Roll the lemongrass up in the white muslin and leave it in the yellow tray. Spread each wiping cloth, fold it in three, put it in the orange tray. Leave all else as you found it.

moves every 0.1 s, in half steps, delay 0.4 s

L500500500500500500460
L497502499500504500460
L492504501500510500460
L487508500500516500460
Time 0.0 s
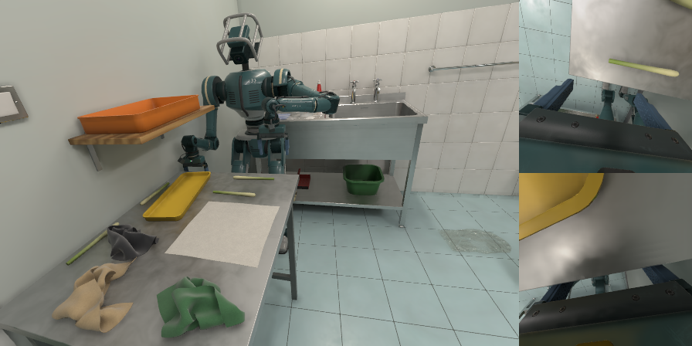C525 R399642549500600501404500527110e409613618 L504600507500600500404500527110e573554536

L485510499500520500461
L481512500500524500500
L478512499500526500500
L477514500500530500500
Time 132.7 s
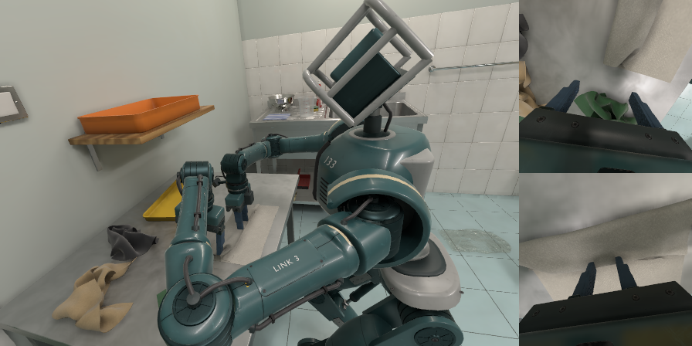C525 R472625413499600499527501596036e503581482 L449609372484599505595517473090e473571297

hold
hold
hold
hold
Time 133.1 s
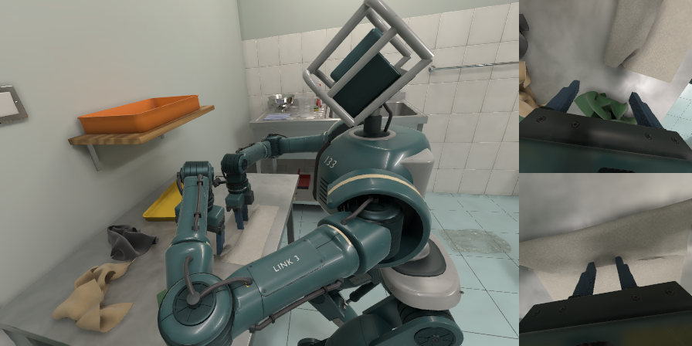C525 R472625413499600499527501596036e503581482 L449609372484599505595517473090e473571297

hold
hold
R500500500502500499540
R501488502501500497540 L501500502
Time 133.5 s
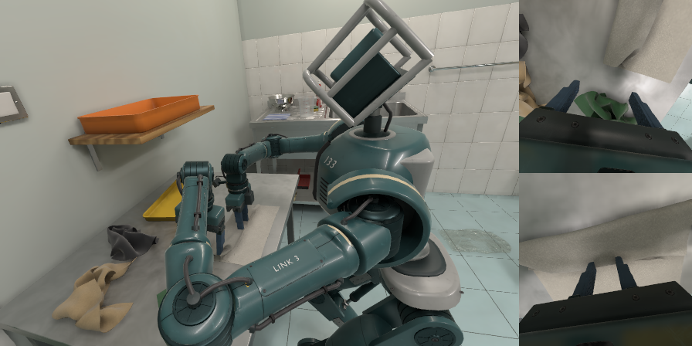C525 R472625413499600499527501596036e503581482 L449609372484599505595517473090e473571297

R500474500499500498540 L501502504
R500466500500496500540e496466499 L503502508499500498500
R499470503502492499540e496460501 L503502508
R498480507502484499538e499470503 L505502509499500498500e492496509
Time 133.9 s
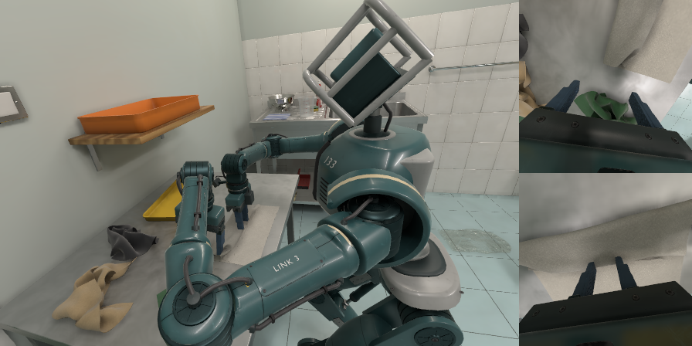C525 R473624413500600500527500596043e503581481 L449609372484599505595517473090e472571297

R498492507500478500500 L506502511499500498500
R498498507500474500500 L506502511499500496500
R497500510500470500500 L506504511
R497500510500468500500 L506504513499500496500
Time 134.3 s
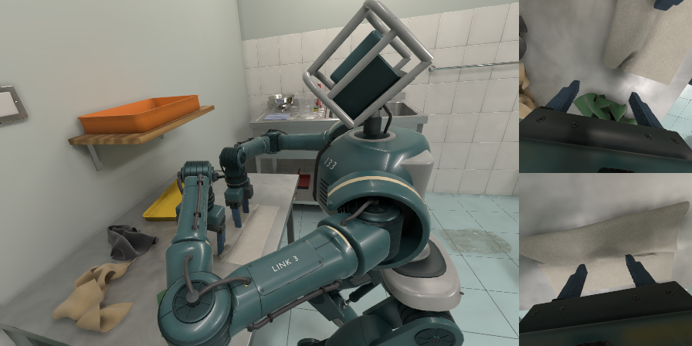C525 R472618413500600500523499597079e502574482 L450610374485599505595516473090e472572299

R497500510500466500500 L506504513
R497500510500466500500 L506504513499500498500
R497500510500466500500 L507504514499500496500
R497500510500466500500 L507504514
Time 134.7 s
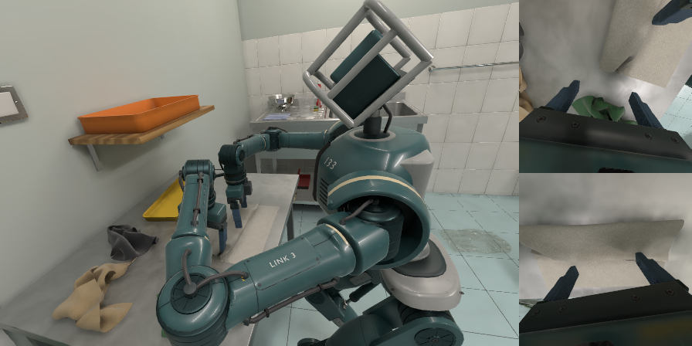C525 R472617415500600500502500600104e503574483 L451610376487599504595514473090e470571302

R497500510500466500500 L506504513499500496500
R497498510501468502500 L506504513
R498498511501468502500 L506504513499500496500
R498500511500466500500 L506504513
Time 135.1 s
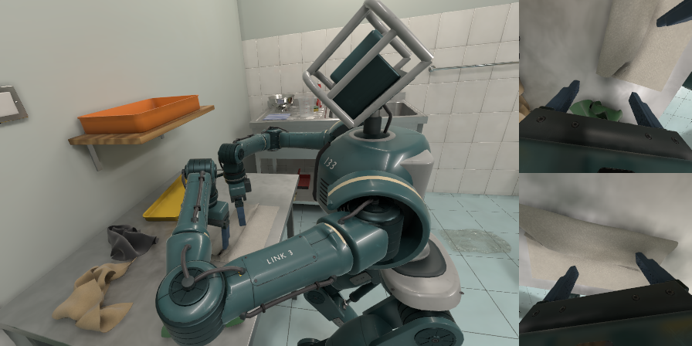C525 R471618417501600500477500597104e503574484 L453611379489599503596511473090e469572305

R497500510500466500500e504494507 L506504513499500496500
R495500510500466500500e504494507 L506504513499500496500
R495500510500466500500e504496507 L506504513499500496500
R497500510500466500500 L509504514
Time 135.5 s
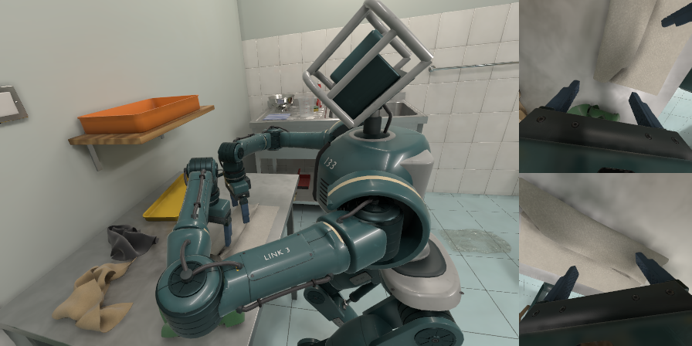C525 R470617419500600500454500589104e504575486 L454612382492600502596509473090e468572308

R497498510501468502500 L507502514499500496500
R497498510501468502500 L506504513
R497500510500466500500 L506504513499500496500
R497500510500468500500 L506504513
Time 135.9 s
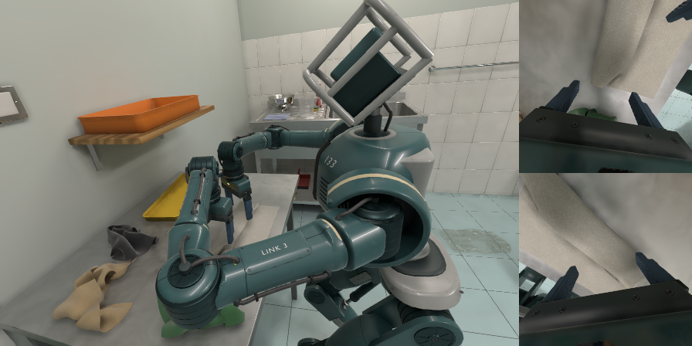C525 R470617422500600500433500574104e505574487 L455612384494600501596506473090e467572311

R497500510500470500500 L506502513499500498500
R498500507502472499500 L506502511499500498500
R498500507502474499500 L503502509
R498500505500478500500 L503502508499500498500
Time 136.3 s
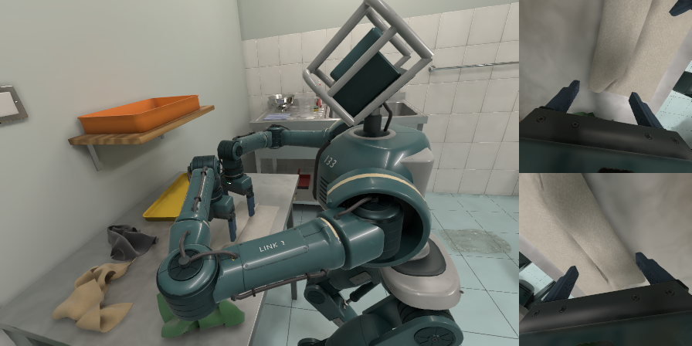C525 R469617424500600500416500555104e506574488 L457613387497600500596503473090e466572314

R498500505500482500500 L504502507
R499500504500486500500 L504502507499500498500
R499500504500488500500 L502502506501500497500
hold
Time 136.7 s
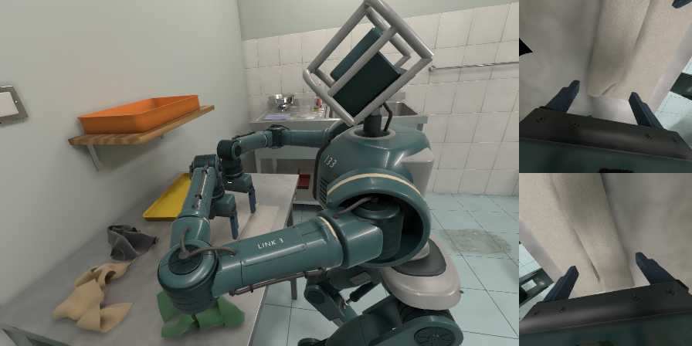C525 R468617425500600501407500537104e507574489 L458614389498600500596502473090e465572316

L500500500
hold
hold
R500508500
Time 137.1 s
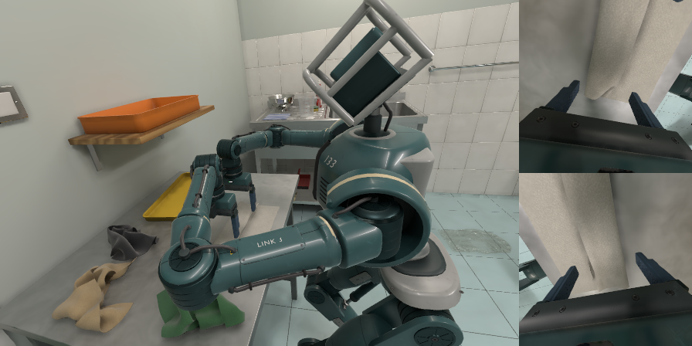C525 R468617426500600501404500527104e507574490 L458614391500600500596500473090e465573317

R499516498
R500524500
R500528500
R500530500
R499530498499500503500
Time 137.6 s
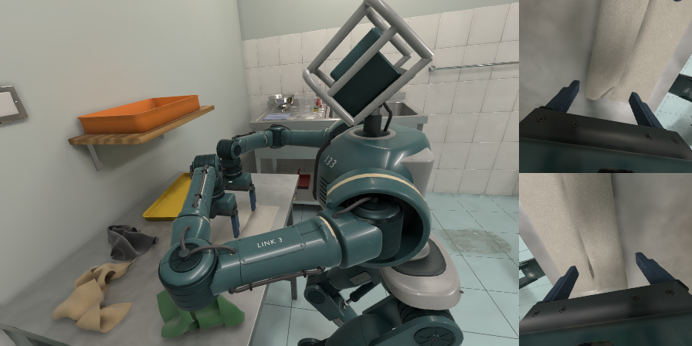C525 R468618426500600501404500527104e507575489 L459614391500600500596500473090e465573317

R500526500
R500520500500500500500
hold
R500504500
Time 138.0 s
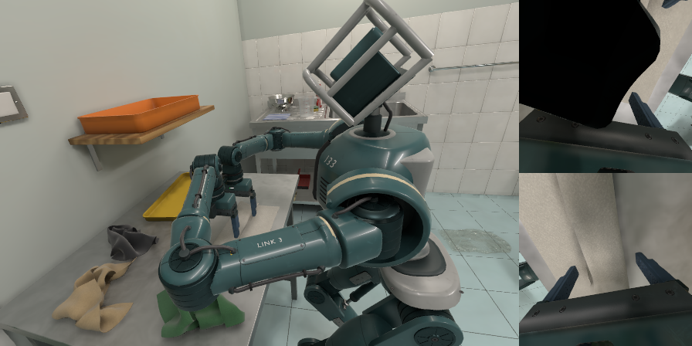C525 R468624426500600500404500527104e507578490 L459614391500600500596500473090e465573317

hold
hold
hold
hold
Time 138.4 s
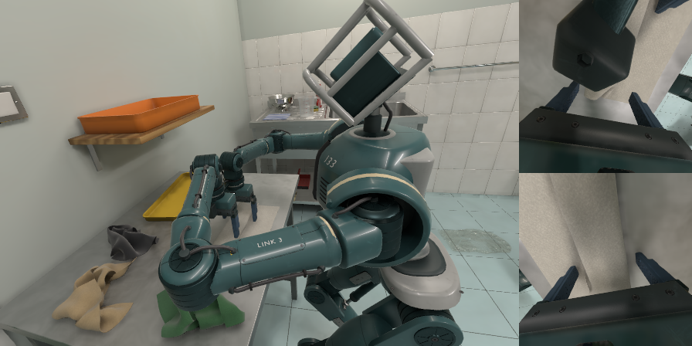C525 R468628426500600500404500527104e508579490 L459614391500600500596500473090e465573317

R500500500500500500497
hold
R500500500500500500497
hold
R500500500500500500497
hold
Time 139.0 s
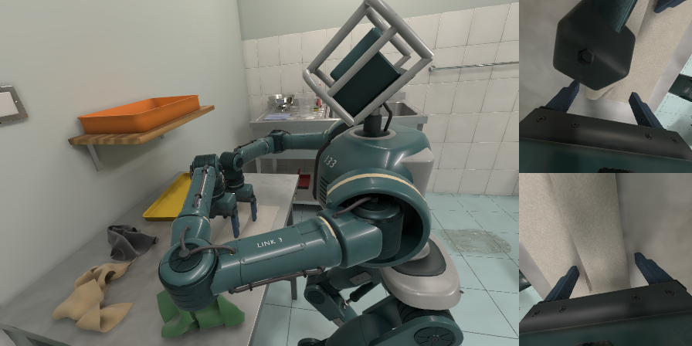C525 R468628426500600500404500527101e508579490 L459614391500600500596500473090e465573317

R500500500500500500497
hold
R500500500500500500497
hold
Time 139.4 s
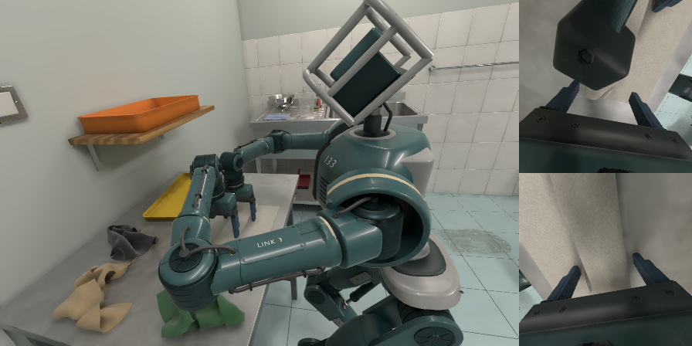C525 R468628426500600500404500527095e508579490 L459614391500600500596500473090e465573317

R500500500500500500497
hold
R500500500500500500497
hold
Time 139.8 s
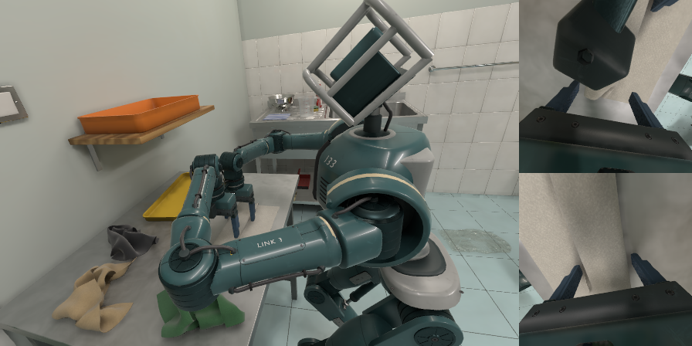C525 R468628426500600500404500527089e508579490 L459614391500600500596500473090e465573317

R500500500500500500497
hold
R500500500500500500497
hold
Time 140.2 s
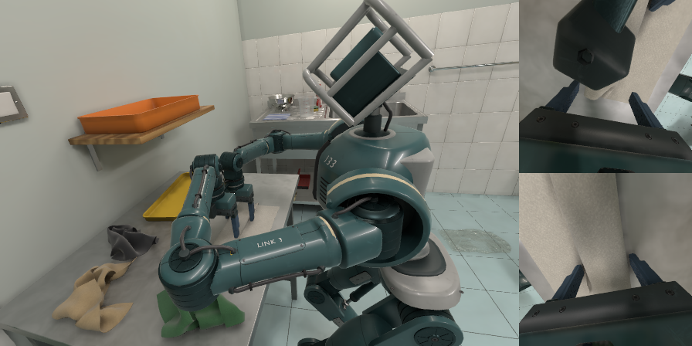C525 R468628426500600500404500527083e508579490 L459614391500600500596500473090e465573317

R500500500500500500497
hold
R500500500500500500497
hold
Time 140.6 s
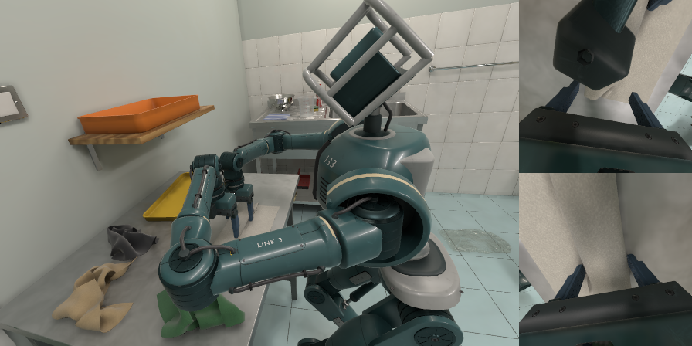C525 R468628426500600500404500527077e508579490 L459614391500600500596500473090e465573317

R500500500500500500497
hold
R500500500500500500497
hold
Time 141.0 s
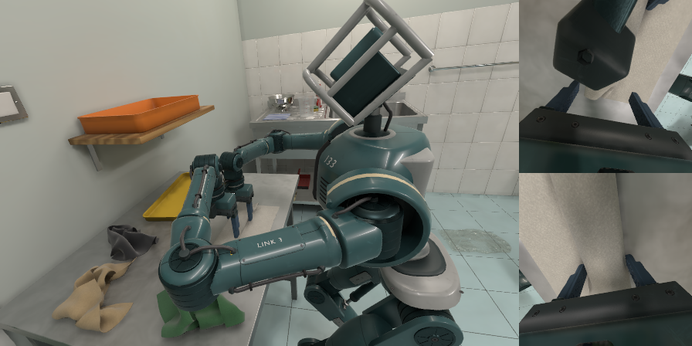C525 R468628426500600500404500527071e508579490 L459614391500600500596500473090e465573317

R500500500500500500497
hold
R500500500500500500497
hold
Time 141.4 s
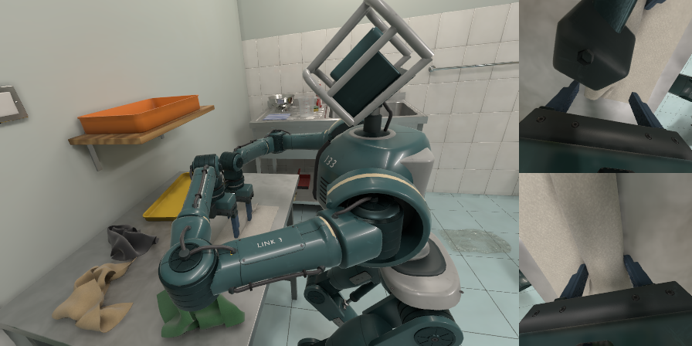C525 R468628426500600500404500527065e508579490 L459614391500600500596500473090e465573317

R500500500500500500497
hold
hold
hold
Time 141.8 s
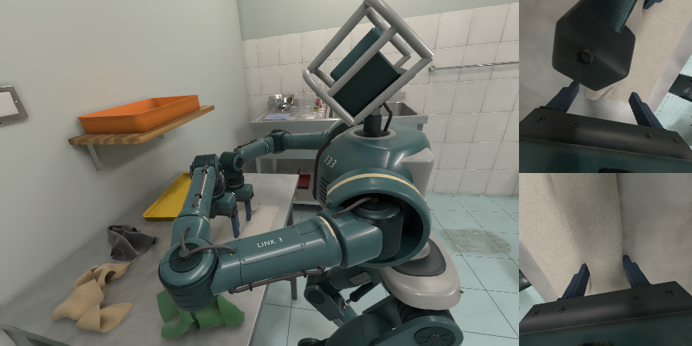C525 R468627426500600500404500527059e508579490 L459614391500600500596500473090e465573317

hold
hold
hold
hold
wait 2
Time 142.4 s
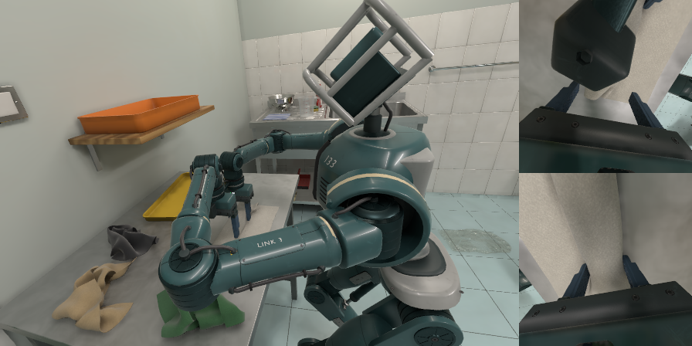C525 R468627426500600500404500527058e508579490 L459614391500600500596500473090e465573317

hold
hold
hold
hold
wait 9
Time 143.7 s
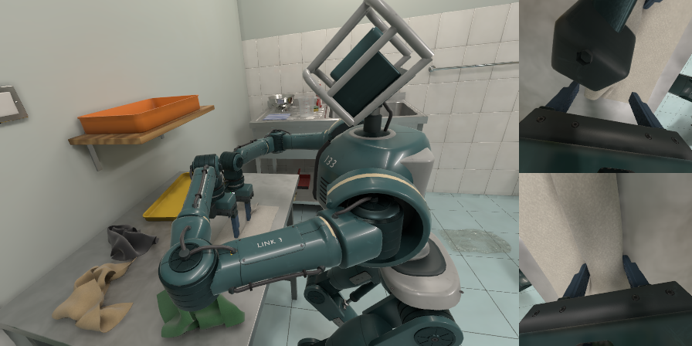C525 R468627426500600500404500527058e508579490 L459614391500600500596500473090e465573317

hold
hold
hold
hold
hold
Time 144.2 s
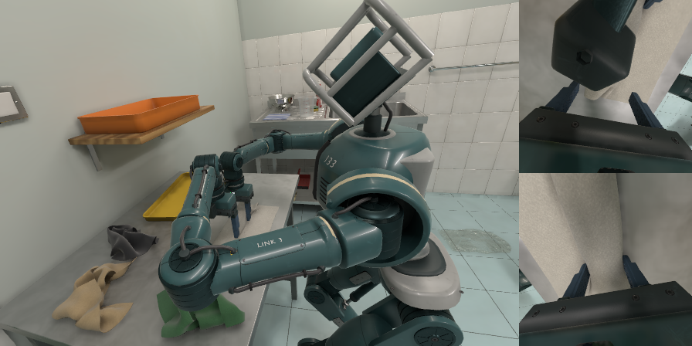C525 R468627426500600500404500527058e508579490 L459614391500600500596500473090e465573317

hold
hold
hold
hold
hold
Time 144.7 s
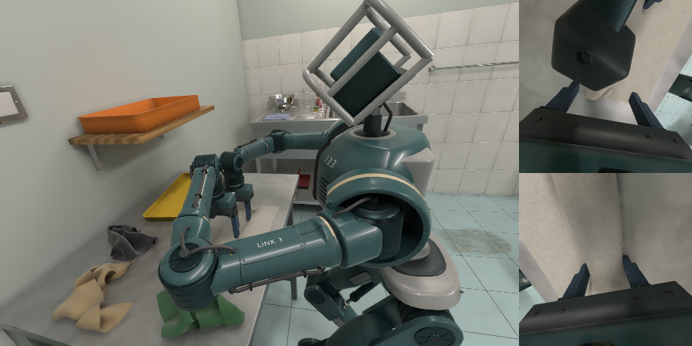C525 R468627426500600500404500527058e508579490 L459614391500600500596500473090e465573317

hold
hold
hold
hold
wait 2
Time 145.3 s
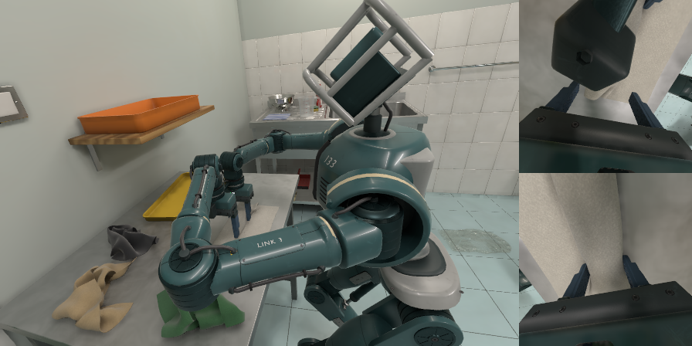C525 R468627426500600500404500527058e508579490 L459614391500600500596500473090e465573317

hold
hold
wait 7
R500502500500500500494
hold
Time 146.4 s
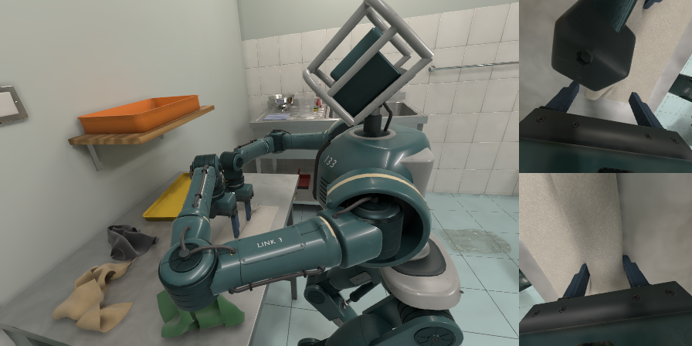C525 R468627426500600500404500527058e508579490 L459614391500600500596500473090e465573317

hold
R500502500500500500504
hold
hold
R500502500
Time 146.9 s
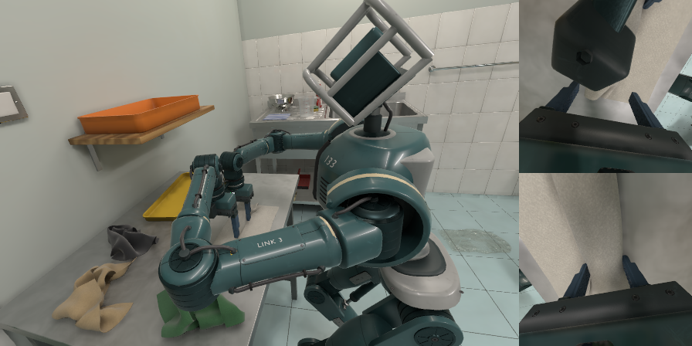C525 R468627426500600500404500527057e508579490 L459614391500600500596500473090e465573317

hold
hold
R500500500500500500494
hold
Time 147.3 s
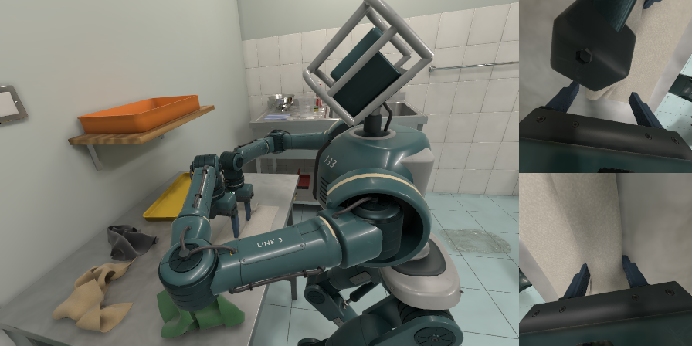C525 R468627426500600500404500527056e508579490 L459614391500600500596500473090e465573317

R500500500500500500494
hold
hold
hold
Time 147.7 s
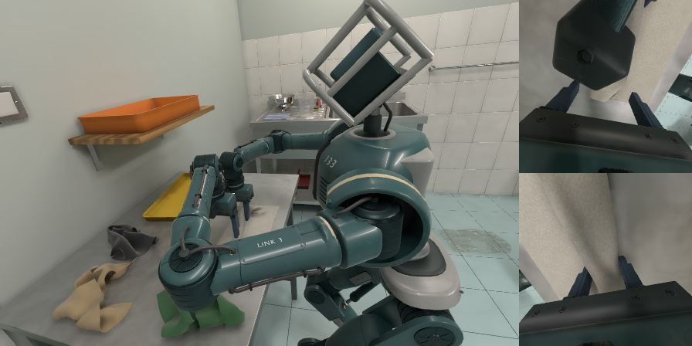C525 R468628426500600500404500527046e508579490 L459614391500600500596500473090e465573317

R500500500500500500494
hold
hold
R500500500500500500504
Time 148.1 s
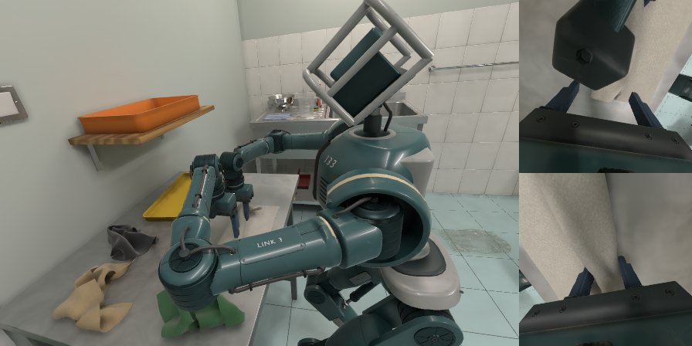C525 R468628426500600500404500527044e508579490 L459614391500600500596500473090e465573317

R500500500500500500504
R500500500500500500504
R500500500500500500504
hold
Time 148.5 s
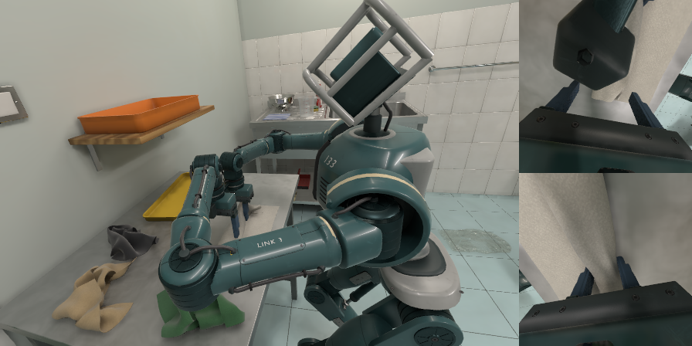C525 R468628426500600500404500527038e508579490 L459614391500600500596500473090e465573317

hold
hold
hold
hold
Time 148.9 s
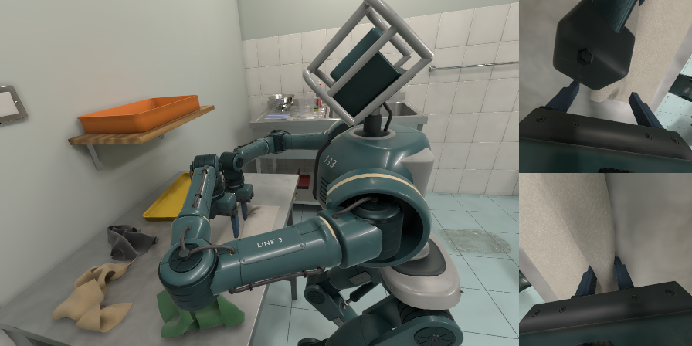C525 R468628426500600500404500527030e508579490 L459614391500600500596500473090e465573317

hold
hold
L504504507500500500506
L505506509
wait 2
L501502502
L505506509
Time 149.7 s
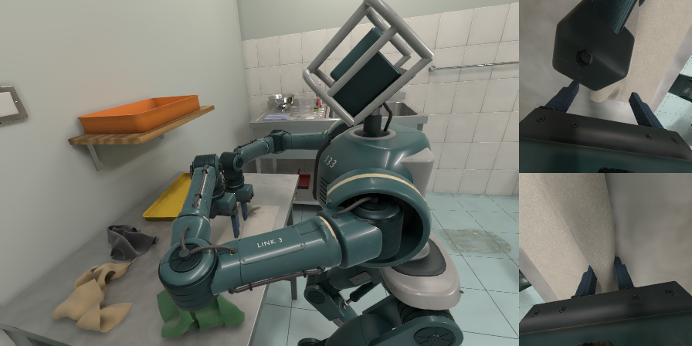C525 R468628426500600500404500527030e508579490 L459615392500600500596500473096e465573318

L508514518
L511520526
L511526526
L506532519
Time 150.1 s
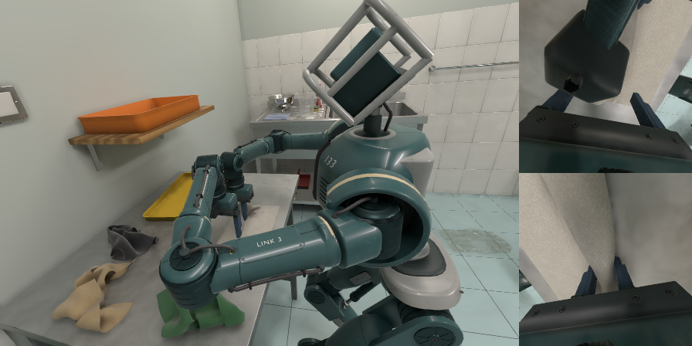C525 R468628426500600500404500527030e508579490 L460615393500600500596500473096e465573318

L501538510
L499536503
L500528500
L500516500
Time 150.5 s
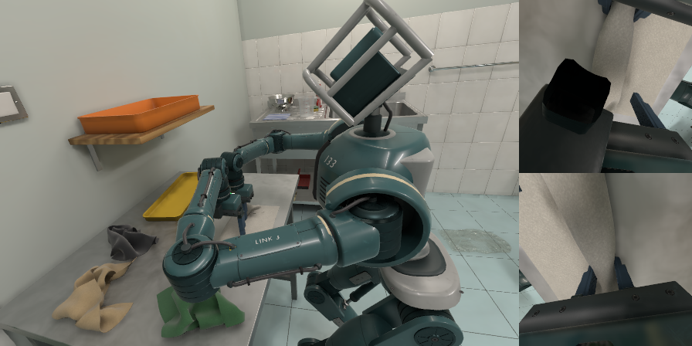C525 R468628426500600500404500527030e508579490 L461621398500600500596500473096e464576323

hold
hold
hold
L500500500499500498496
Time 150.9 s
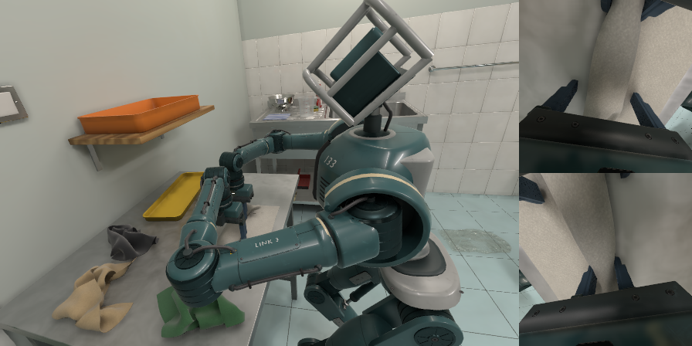C525 R468628426500600500404500527030e508579490 L461627398500600500596500473096e464579323

hold
L500500500500500500496
L500500500500500500496
L500500500500500500496
L500500500500500500496
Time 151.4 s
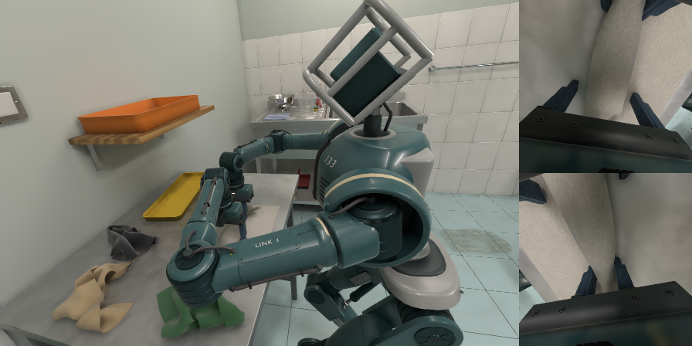C525 R468628426500600500404500527030e508579490 L461627398500600500596500473092e464579323

L500500500500500500496
L500500500500500500496
L500500500500500500496
L500500500500500500496
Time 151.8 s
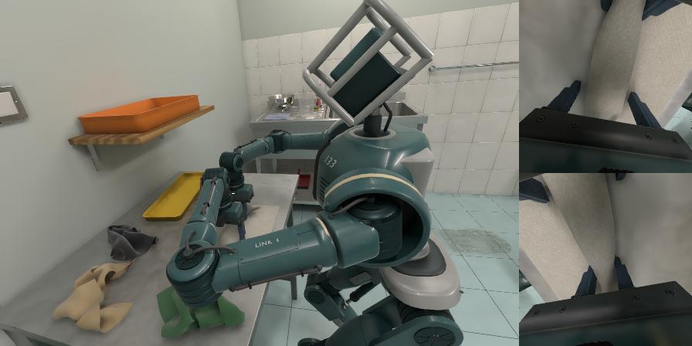C525 R468628426500600500404500527030e508579490 L461627398500600500596500473084e464579323

L500500500500500500496
L500500500500500500496
L500500500500500500496
L500500500500500500496
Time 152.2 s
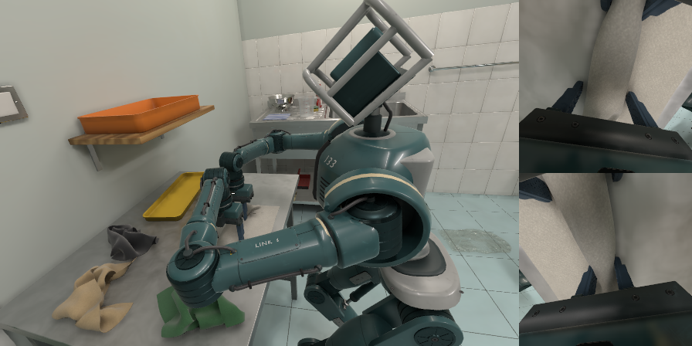C525 R468628426500600500404500527030e508579490 L461627398500600500596500473076e464579323

L500500500500500500496
L500500500500500500496
L500500500500500500496
L500500500500500500496
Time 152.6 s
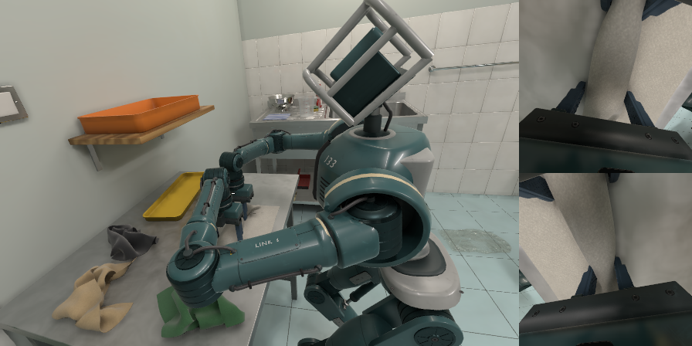C525 R468628426500600500404500527030e508579490 L461627398500600500596500473068e464579323

L500500500500500500496
L500500500500500500496
L500500500500500500496
L500500500500500500496
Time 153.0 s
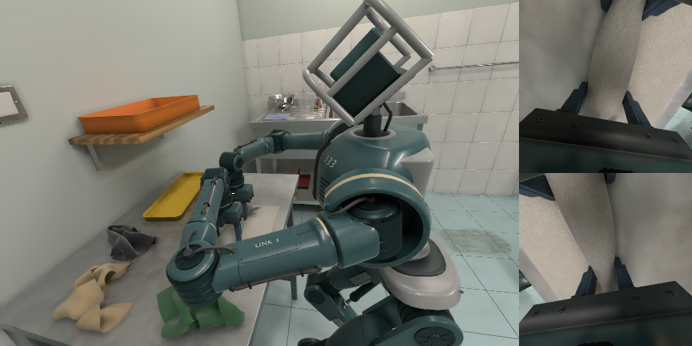C525 R468628426500600500404500527030e508579490 L461627398500600500596500473060e464579323

L500500500500500500496
L500500500500500500496
L500500500500500500496
L500500500500500500496
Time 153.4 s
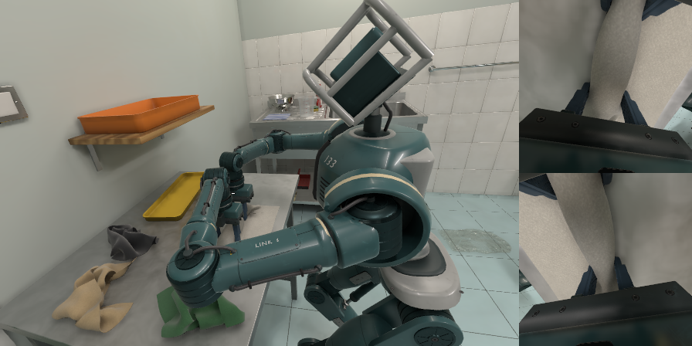C525 R468628426500600500404500527030e508579490 L461627398500600500596500473052e464579323

L500500500500500500496
L500500500500500500496
hold
L500500500500500500496
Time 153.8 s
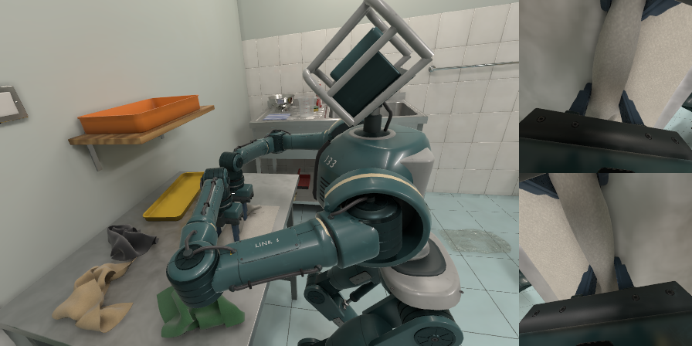C525 R468628426500600500404500527030e508579490 L461627398500600500596500473045e464579323

L500502500500500500496
hold
L500502500500500500496
hold
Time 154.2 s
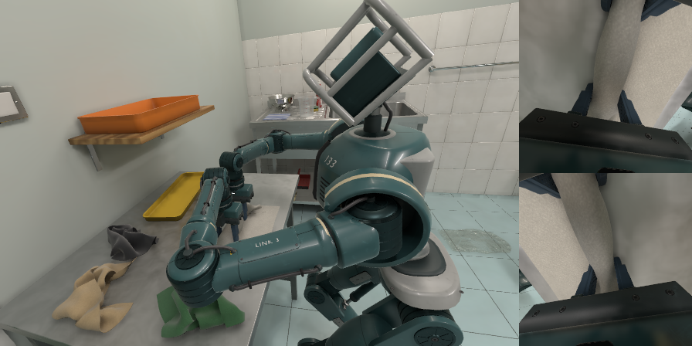C525 R468628426500600500404500527030e508579490 L461627398500600500596500473042e464579323

L500500500500500500496
hold
L500500500500500500496
hold
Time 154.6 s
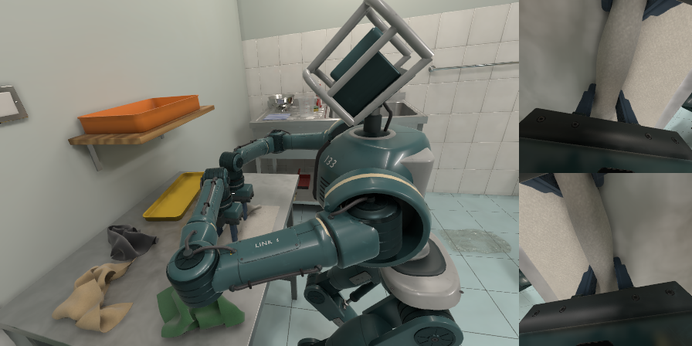C525 R468628426500600500404500527030e508579490 L461627398500600500596500473034e464579323

hold
hold
hold
hold
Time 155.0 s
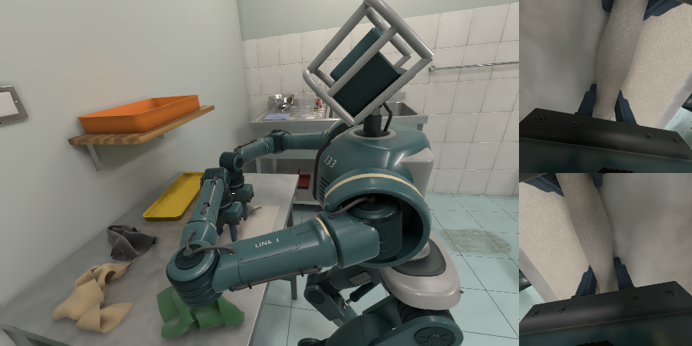C525 R468628426500600500404500527030e508579490 L461627398500600500596500473030e464579323

hold
hold
hold
hold
R498500501501500504500 L500498500501502504500
